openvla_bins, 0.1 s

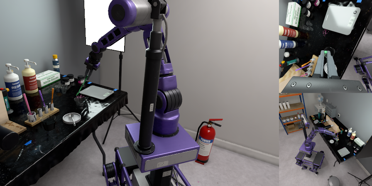R -332 -100 1244, -44 64 63, 86 51 9, 8. Camera 1444, 7 -90 -43

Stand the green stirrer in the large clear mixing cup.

128 128 129 128 128 128 1
